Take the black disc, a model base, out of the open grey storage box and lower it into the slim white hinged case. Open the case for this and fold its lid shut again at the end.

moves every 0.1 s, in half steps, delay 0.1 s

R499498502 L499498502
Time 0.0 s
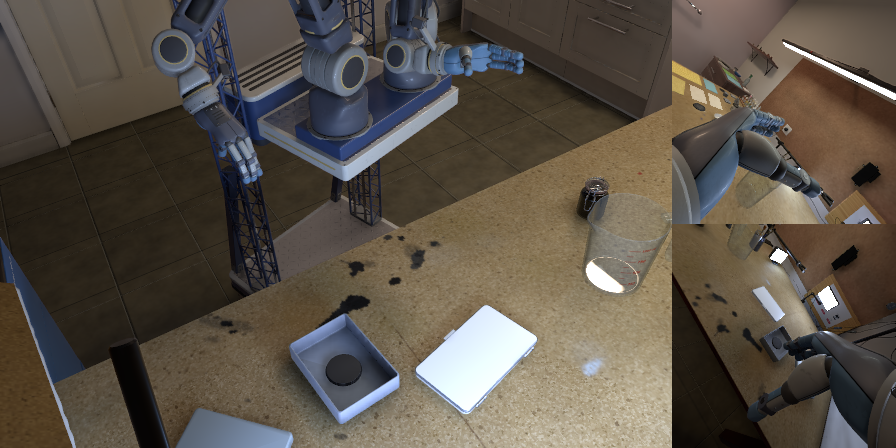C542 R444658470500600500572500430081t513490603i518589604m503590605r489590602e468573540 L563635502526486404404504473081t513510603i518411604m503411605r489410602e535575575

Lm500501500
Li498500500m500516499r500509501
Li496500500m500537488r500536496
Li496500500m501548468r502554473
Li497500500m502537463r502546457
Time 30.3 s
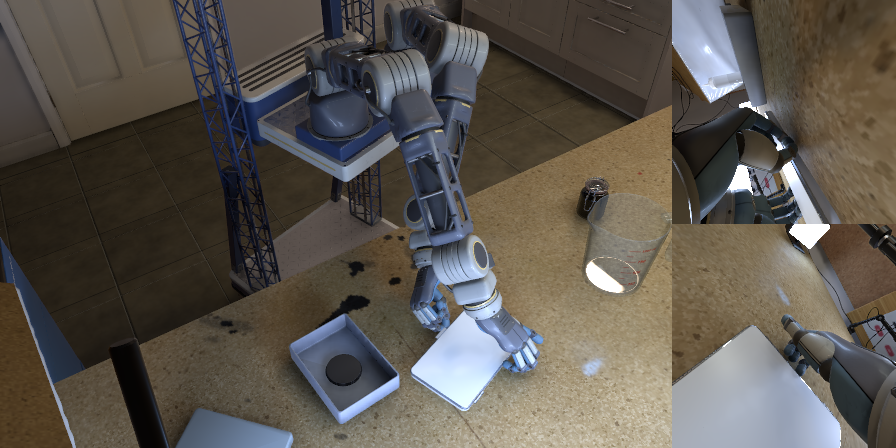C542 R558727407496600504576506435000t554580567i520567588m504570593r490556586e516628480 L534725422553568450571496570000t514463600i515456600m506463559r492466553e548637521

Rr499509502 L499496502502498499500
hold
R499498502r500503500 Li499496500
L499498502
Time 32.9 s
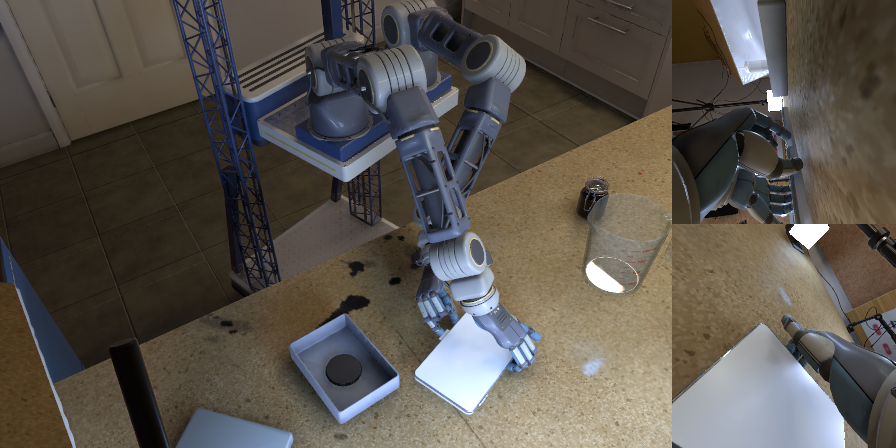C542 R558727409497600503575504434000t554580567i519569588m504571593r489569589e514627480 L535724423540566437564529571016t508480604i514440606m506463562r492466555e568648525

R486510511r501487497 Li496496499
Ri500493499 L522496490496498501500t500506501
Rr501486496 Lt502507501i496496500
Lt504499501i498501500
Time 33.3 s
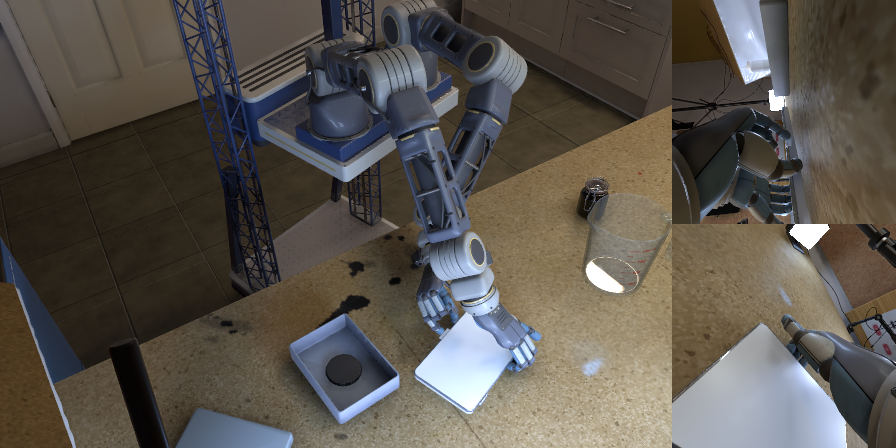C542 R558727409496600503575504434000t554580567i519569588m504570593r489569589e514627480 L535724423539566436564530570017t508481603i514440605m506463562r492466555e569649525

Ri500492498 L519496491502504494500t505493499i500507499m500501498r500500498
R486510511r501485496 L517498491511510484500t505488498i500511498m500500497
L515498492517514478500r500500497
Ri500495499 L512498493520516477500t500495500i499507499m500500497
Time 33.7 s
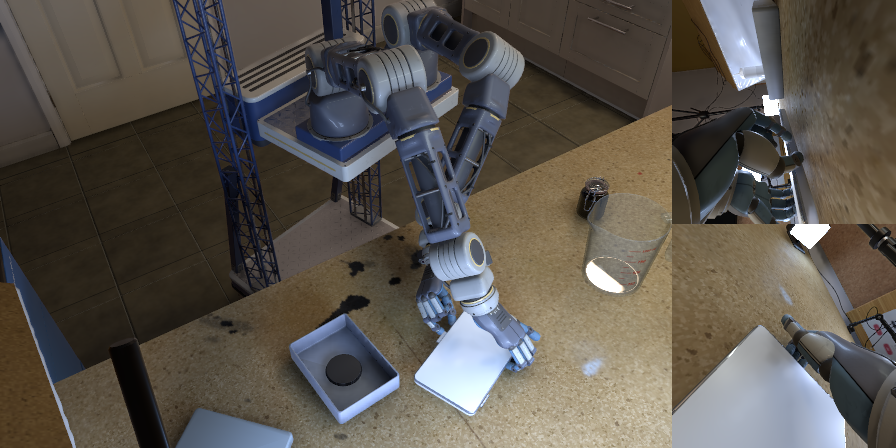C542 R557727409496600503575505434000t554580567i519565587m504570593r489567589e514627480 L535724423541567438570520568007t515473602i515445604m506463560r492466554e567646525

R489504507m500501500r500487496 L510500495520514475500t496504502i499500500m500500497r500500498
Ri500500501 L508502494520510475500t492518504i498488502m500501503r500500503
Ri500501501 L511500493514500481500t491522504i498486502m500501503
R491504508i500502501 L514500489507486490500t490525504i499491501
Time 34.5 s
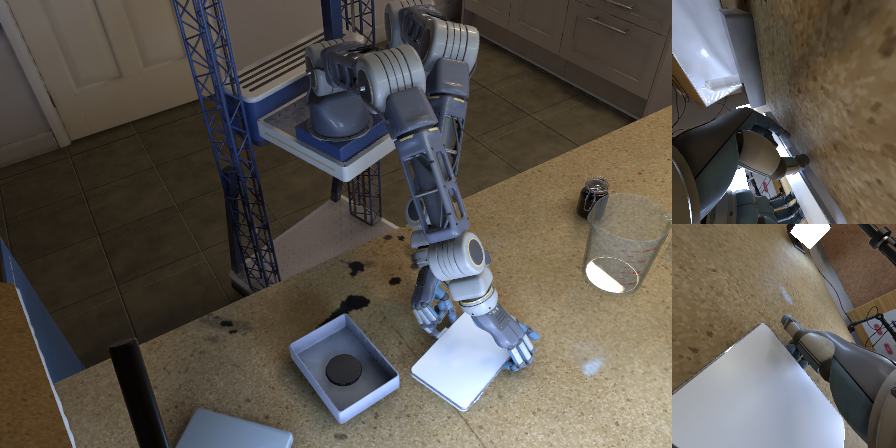C542 R557727409496600503575505434000t554580567i519568588m504571593r488566589e514627480 L534725422552569450573494568020t517485604i513441605m506464562r492466555e544635521

L521498492496498499500t485512499
L523496492491494503500t485508499i499494501
L525494493481488513500t485505499i498492502
Ri500496500 L527492493476484518500t486504499i498491502
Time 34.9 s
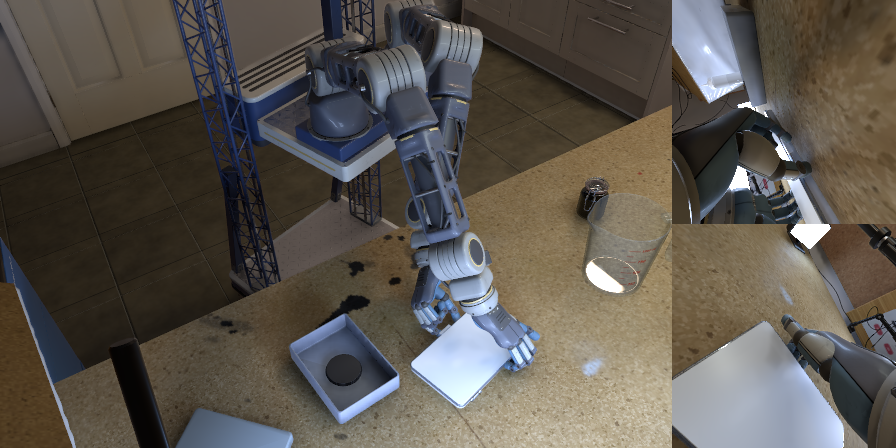C542 R557727409496600503575505434000t554580567i519570588m504571593r488566589e514627480 L535725422551569449571499570024t514491605i514445604m506463562r492466555e546636521

L528490492474482517500t488502498i498490501
R487508509i500495500r502487495 L526490489474484517500t491501498i497489501
Ri500494500 L528490492474488517500t494500499i497488501e560542508
Ri500493500 L528488492480492513500t497499499i496488501e548534506
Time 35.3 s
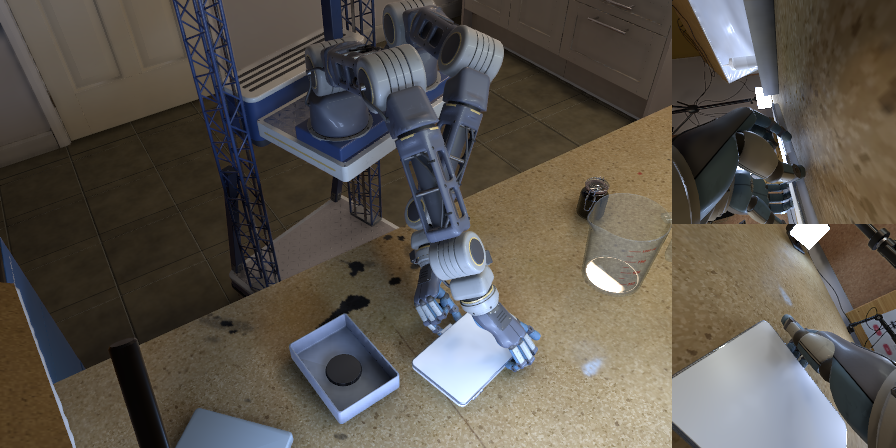C542 R558727409496600503575505434000t554580567i520570588m504571593r489567589e514626480 L535725423547568444562520576023t505488604i514443605m506463562r492466555e556641522

L526490489t500499500i496488501
Ri500492499 Lt502499500i495489500
L524496488494498500500t504500501
Ri499492498r500485496 Lt505500501
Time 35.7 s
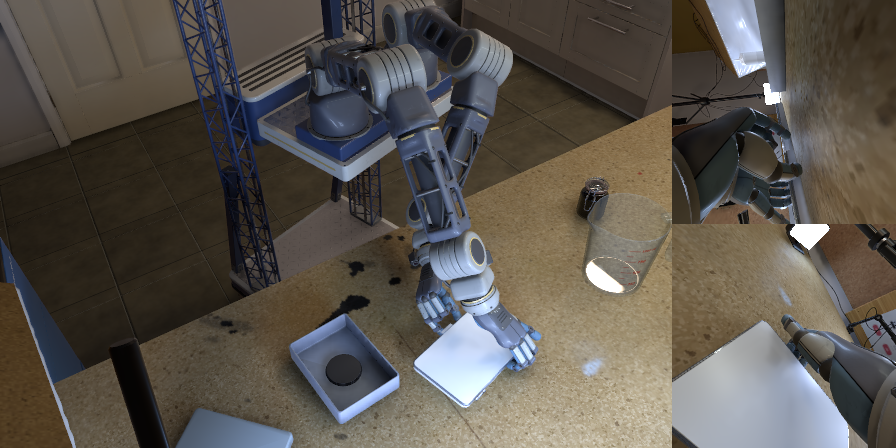C542 R558727409496600503575504434000t554580567i520570589m504571593r490568588e514626480 L535724423545567441560526576021t505485603i514438606m506463562r492466555e560643523

Ri499491498 Lt506500501i494493499
Lt507501501
R483514509r501484496 L522492488493498502500t508501502i494495500
R483516507 L524492490490498505500t506501501i494499499
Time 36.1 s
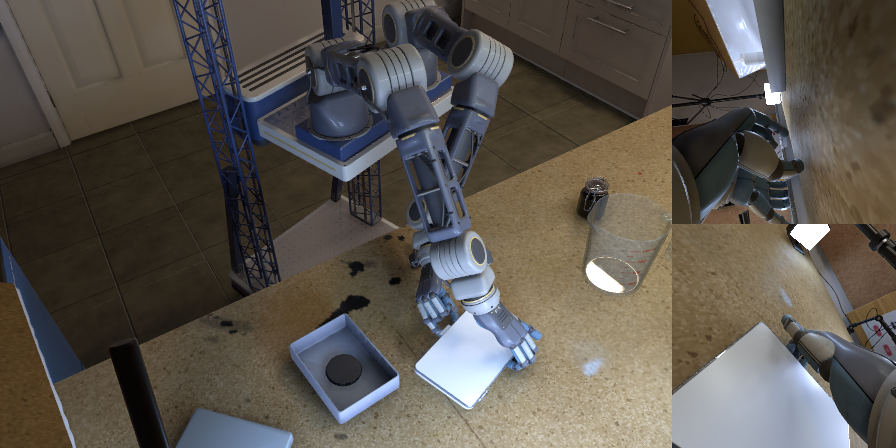C542 R558728410496600503575505434000t554580567i520566588m504571593r489567589e514626480 L535723422545566440560527575026t510484604i512428605m506463562r492466555e561644523

R484510504 L522498496489498509500t502499500i496511500
R484512504 L521498498486498511500i498517500
Ri500501500r499488496 L520498498489496507500t499499500i499521500
Ri500504501m500500502 Lt499499500i501524500
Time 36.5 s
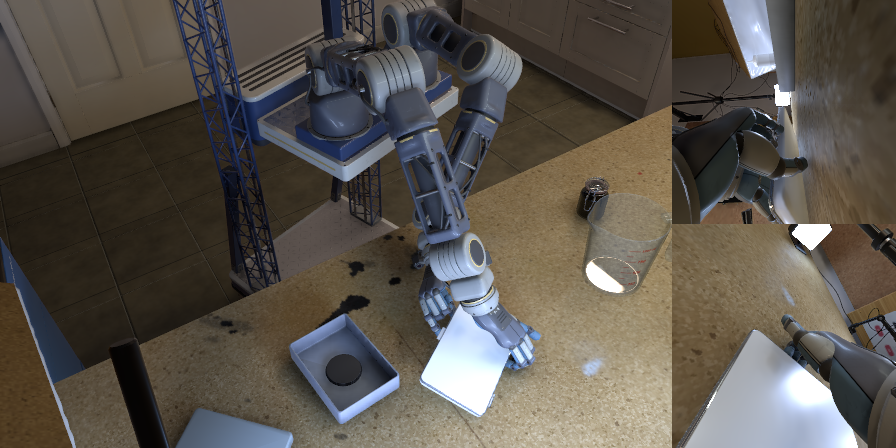C542 R558728410497600503575504435000t554580567i519561587m504571592r490564588e514627479 L536723422539563433560537571028t513483605i510422605m506463562r492466555e566647524

Ri500506501r499489496 Li501525499
Rm500500503 Li502525498
Rr500489496 Li502523497
Li502518496
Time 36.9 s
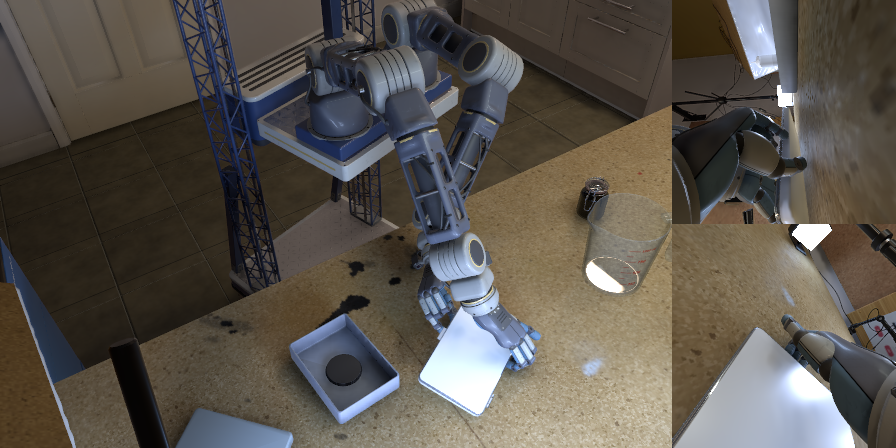C542 R558728409497600503576504435000t554580567i519567588m504570592r489566589e514627479 L535722422539563432560538570019t513483605i512439605m506463562r492466555e567648524

Rm500501503r500488496
Li499499500
Rm499501503 L516498494500496500500i497492503
Li496486505
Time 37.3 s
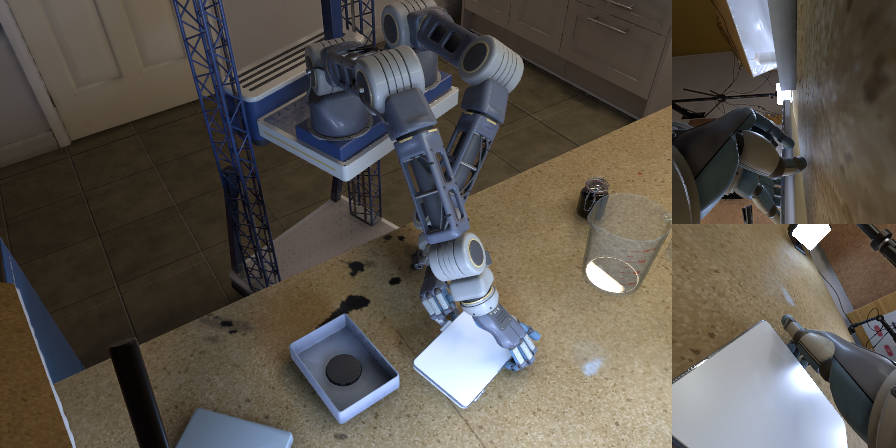C542 R558728409497600503575504434000t554580567i519569588m505570592r488565588e513627479 L536723422540563433559538571009t513482605i515458599m506463562r492466555e567648524

Rm499502503 Li496482506
Ri500498500m499502504 Li495479506
Rr501489497 L516498494i495477506
Li496478504
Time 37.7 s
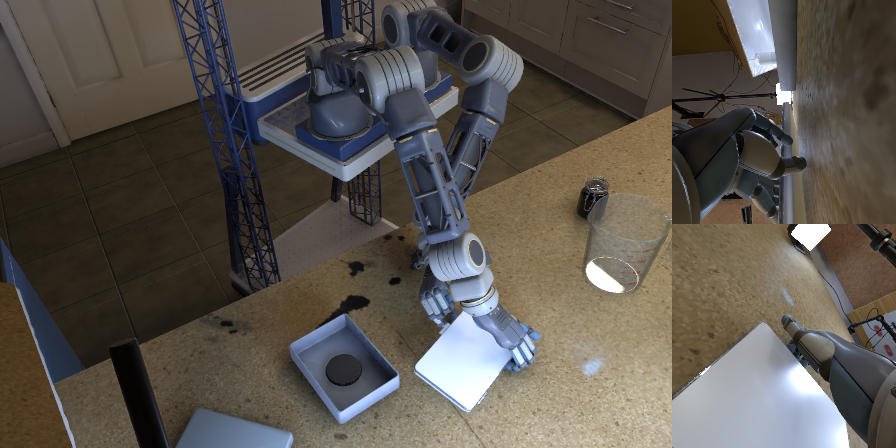C542 R558728409497600503575504435000t554580567i519568588m504570593r488567589e513627479 L536723422539564434559538571013t513482605i513449603m506463562r492466555e566648524

Li497482502
Rm499503503r501487496
Ri500501500 Li498502500
Rm499503503 Li498511501
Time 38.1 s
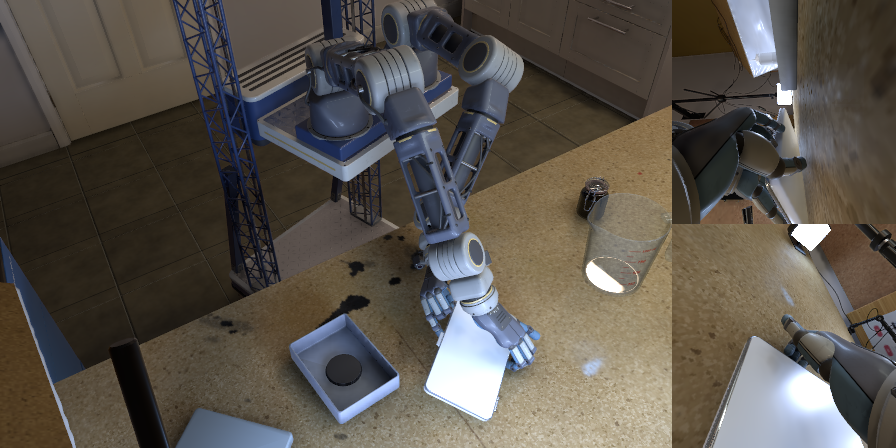C542 R558728410497600503576504435000t554580567i519567588m504570593r489565589e513627479 L536722422539563433559538571028t513482605i512420605m506463562r492466555e567648524

Rr501490496 Li498516501
Li499520500
Rm500503504r500491496 Li499522499
Li500523498
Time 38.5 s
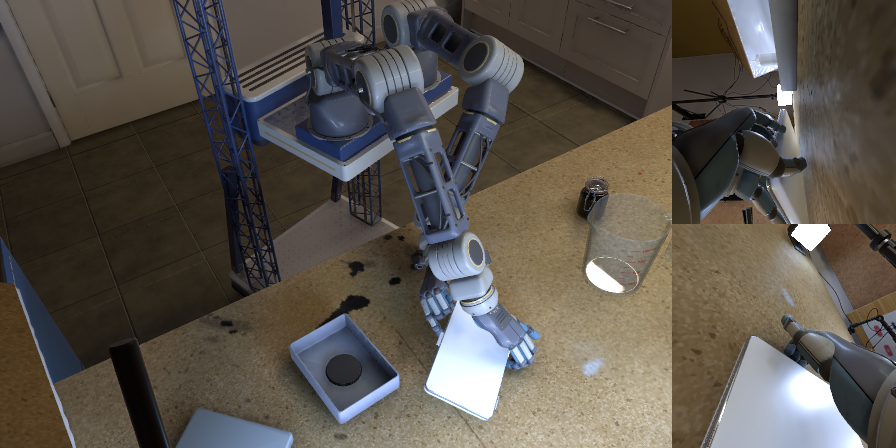C542 R558728410497600503575504435000t554580567i519568588m503570593r490565589e513627479 L536722422539563433560538570026t513482605i512425606m506463562r492466555e567648524

Li500521497
Li500517497
hold
Li499501501
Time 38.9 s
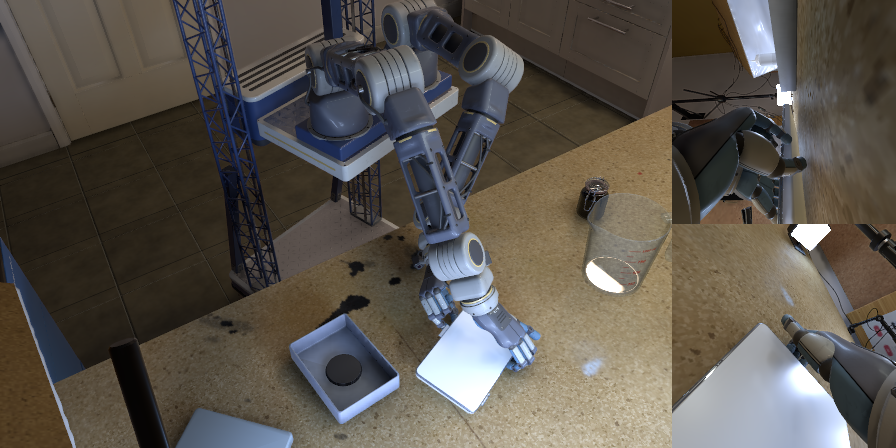C542 R558728409497600502575504435000t554580567i519568588m504570593r489567589e513627479 L536723422539563433559538571013t513482605i514451602m506463562r492466555e567648524

Rr500488496 Li498494503
Ri500498500m499504504 Li497489504
R488510507 L511498497506492495500t500499500i497488504
R492506506i500497499 L506500502515486486500i496486505
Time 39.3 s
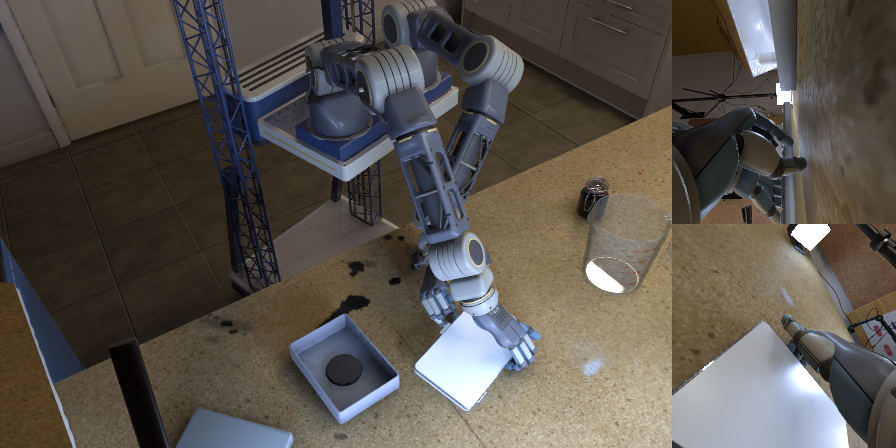C542 R558728409497600503575504434000t554580567i519569588m504570593r488567589e513627479 L536723422540564434559537572011t513482605i514453602m506463562r492466555e567648524

R496504505m499505503 L503500503523484480500i496484504
R497500503r501488496 L503502503527486479500t500499500i497485503
R500498500i500500501m500506502 L504502501527492479500i497487501
R501498498i500501501 L506502502527500481500i498490501
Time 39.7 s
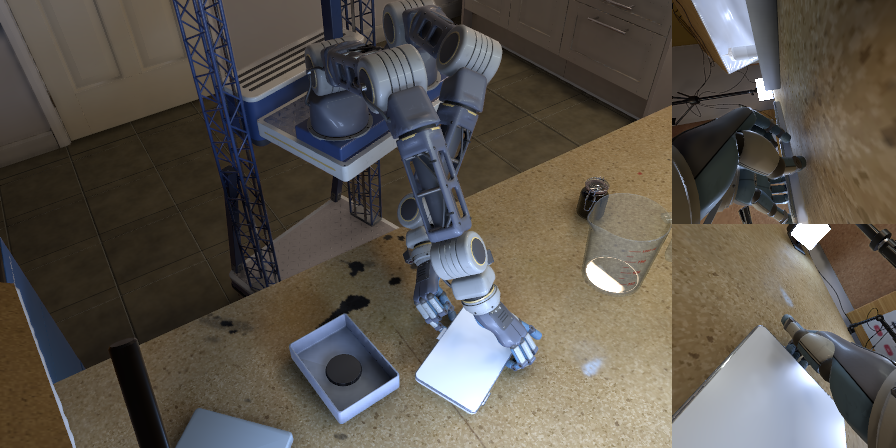C542 R558727409496600503575505434000t554580567i519566587m503572595r488564588e515626480 L535724424554568449556516581017t513481605i512440606m506463562r492466555e555640522

R503498497m501503500r501492497 L506500502524510482500e469482499
R504498495m501501499 L503498505519520485500i499498500
R503498497r501497499 L502498507512518489500i500501499
R502496501500500500500m500498498r501500500 L501498504506508493500i501504499
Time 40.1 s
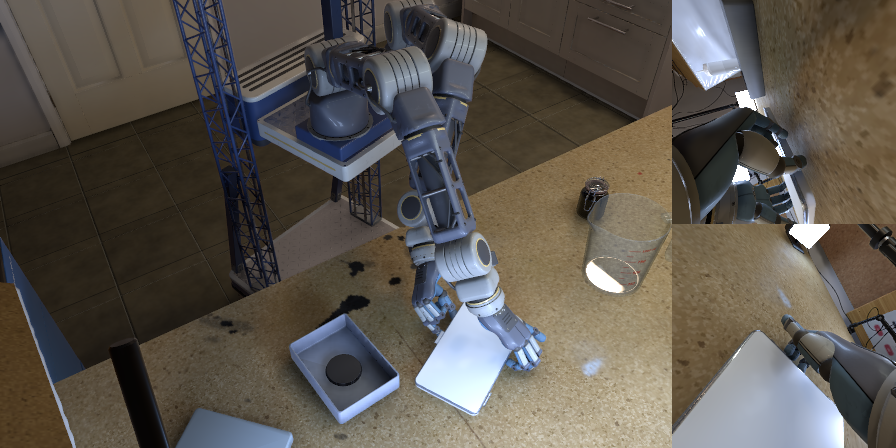C542 R560727408496600504574505434000t554580567i519567588m504575595r489557586e517628480 L536725425557568455565496576020t514481605i511433606m506463562r492466555e548636522

Rm500497498r500501501 L499498502502502499500i501506499
Rm500497499r500505502 Lt499500500i501505500
Rr499507503 L499498502i501504500
Rr499507502
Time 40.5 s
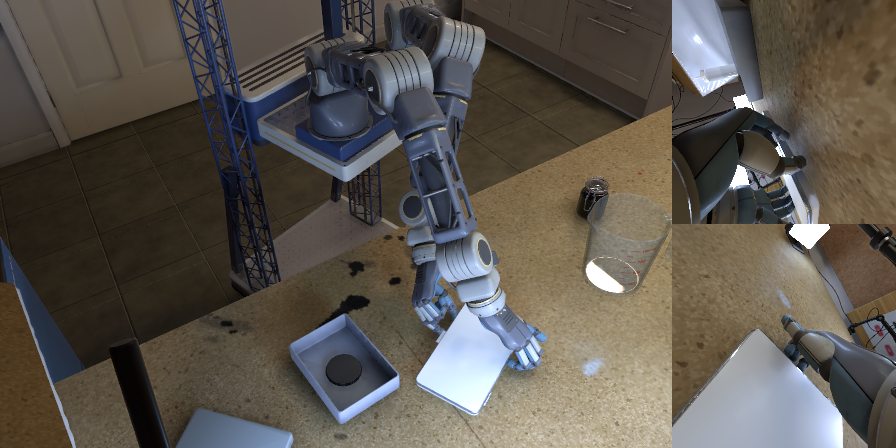C542 R560727408496600504575505434000t554580567i519567588m504572593r490560587e517628480 L536725425557568455566494574017t513481605i512439606m506463562r492466555e547635522

Rm500499500
R499498504500496500500 L496498501499498502500
R500498506500486500500 L488496498503492505500
R500498508500484500500 L481496494503488505500
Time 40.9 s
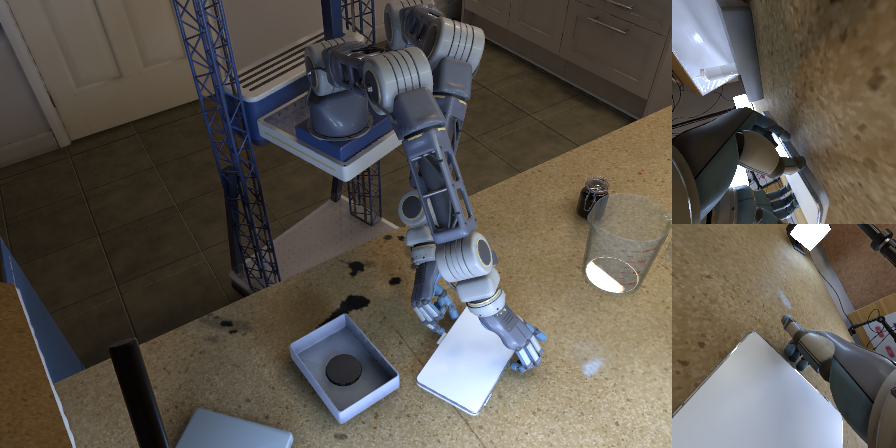C542 R560727408496600504576506436000t554580567i519567588m504571594r489565589e517628480 L535725425557569456565494575017t512481605i513440606m506463562r492466555e546635522

R498498508 L480496490501486504500
R496498505 L488498492499488502500
L493498496
hold
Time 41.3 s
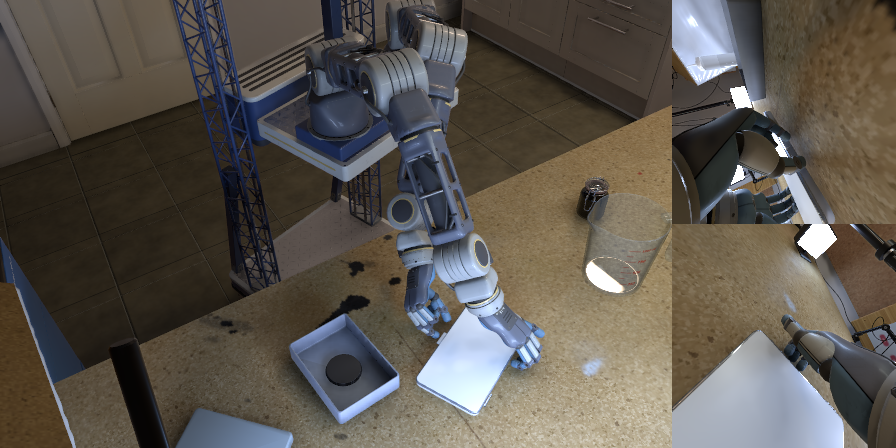C542 R560727409496600504580506440000t554580567i519567588m504571594r489565589e515628480 L532725423559571461559495581017t512481605i513440606m506463562r492466555e539636521

R501498502
hold
hold
R496498505 L506498502500494500500
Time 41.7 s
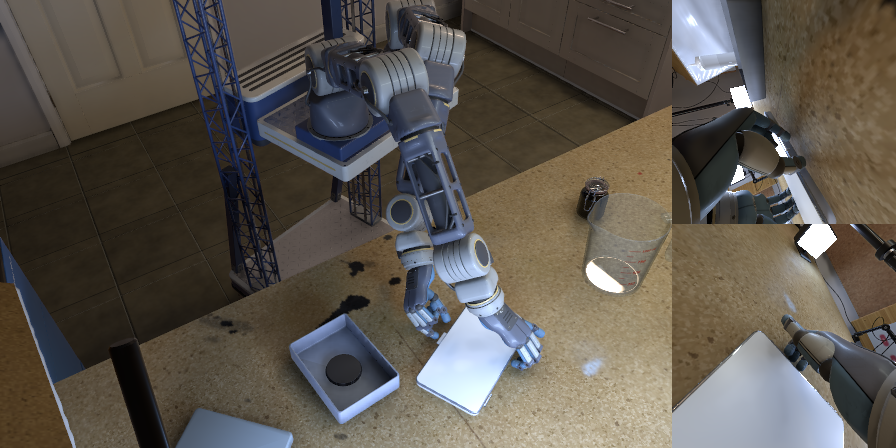C542 R560727409496600504580506440000t554580567i519567588m504571594r489565589e515628480 L532725423559571461559495581017t512481605i513440606m506463562r492466555e538636521

R493498508 L509498498498490499500
R491496508 L507498496498492501500
R494496507 L509498498498494501500
L508498500493496504500
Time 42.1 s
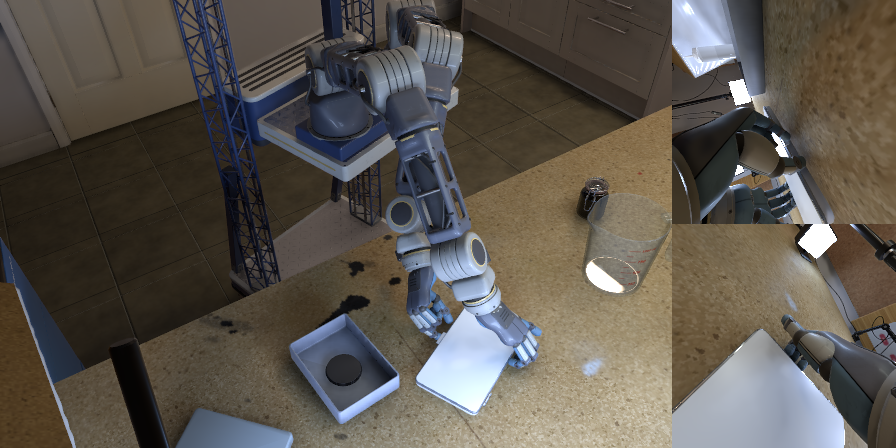C542 R558727410496600504580506440000t554580567i519567588m504571594r489566589e514627480 L533725422561571464554496584017t512481605i513440606m506463562r492466555e537637520

R497498503 L504496501487500509500
L503494503487502509500
L501492502488502507500
L501494502490502505500
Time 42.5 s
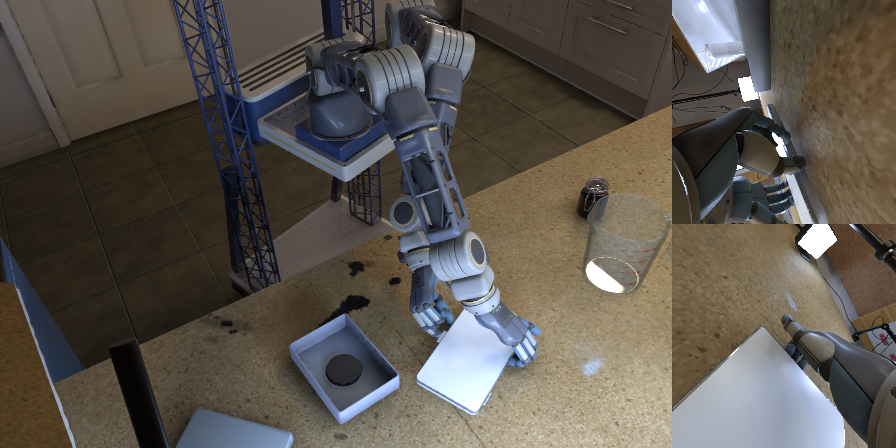C542 R558727410496600504580506440000t554580567i519567588m504571594r489567589e514627480 L534724422557571458554506584017t512481605i513440606m506463562r492466555e542637520

L501496502
hold
Rr501498500 Li499500499
hold
